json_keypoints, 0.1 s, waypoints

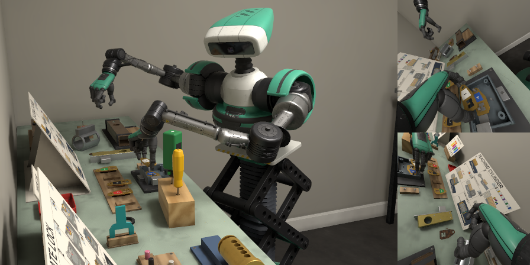R 365 -443 180, 1 -1 -100, 95 32 1, 30, tips 16 16 107, 16 78 108, 6 44 74, -10 41 66, -22 39 59. L 465 -86 71, -2 -9 -100, 30 95 -9, 70, tips 16 -4 125, 24 -88 126, 6 -89 125, -10 -42 56, -22 -42 51. Base. Camera 1436 1102 577, -69 -67 -26, -69 72 -1
{"right": {"points": [364.2, -442.0, 300.1, 341.9, -450.7, 179.9, 388.8, -434.7, 180.2], "thumb": [16.0, 16.2, 106.8], "index": [15.9, 78.0, 107.7], "middle": [6.3, 43.6, 73.9], "ring": [-9.8, 40.6, 65.8], "little": [-21.6, 38.6, 59.2]}, "left": {"points": [466.6, -75.1, 190.7, 478.4, -44.0, 67.0, 451.3, -128.9, 75.5], "thumb": [15.7, -4.2, 124.8], "index": [23.9, -88.5, 125.6], "middle": [5.7, -89.0, 125.4], "ring": [-9.8, -42.4, 56.0], "little": [-21.9, -41.7, 51.2]}, "base": [0.0, 0.0, 0.000]}

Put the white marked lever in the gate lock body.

{"right": {"points": [363.4, -441.2, 299.1, 342.0, -450.3, 178.8, 388.8, -434.1, 179.4], "thumb": [15.9, 15.9, 106.5], "index": [16.3, 78.9, 106.9], "middle": [6.3, 43.8, 73.6], "ring": [-9.9, 40.4, 65.3], "little": [-21.1, 38.8, 58.6]}, "left": {"points": [460.5, -65.9, 171.1, 472.3, -43.2, 47.9, 439.8, -110.8, 55.4], "thumb": [16.1, -14.9, 125.4], "index": [23.3, -82.7, 125.8], "middle": [6.0, -82.7, 125.2], "ring": [-9.8, -42.6, 55.7], "little": [-21.2, -41.0, 52.0]}, "base": [-0.1, 0.1, 0.000]}
